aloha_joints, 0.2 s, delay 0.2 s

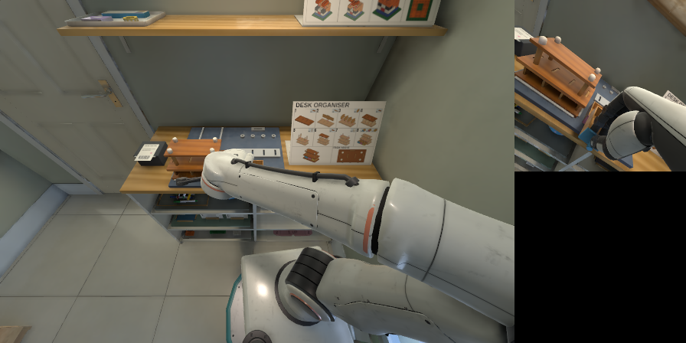R joints -45 -26 141 -64 54 67, 416 190 135, 12 -2 -99, 99 -12 12, 0, tips 21 55 177, 33 77 179, 9 76 178, -14 60 80, -31 59 72. Torso joints 393. Base. Camera 16 147 656, 64 -8 -77, -12 -99 0
[-0.783, -0.447, 2.466, -1.120, 0.935, 1.178, 0.00, 0.021, 0.055, 0.177, 0.033, 0.077, 0.179, 0.009, 0.076, 0.178, -0.014, 0.060, 0.080, -0.031, 0.059, 0.072, 0.393, 0.000, 0.000, 0.000]

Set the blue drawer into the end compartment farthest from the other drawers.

[-0.996, -0.190, 2.301, -1.192, 1.031, 1.386, 0.00, 0.022, 0.068, 0.173, 0.032, 0.071, 0.176, 0.008, 0.070, 0.176, -0.015, 0.060, 0.080, -0.030, 0.059, 0.072, 0.393, 0.000, 0.000, 0.000]
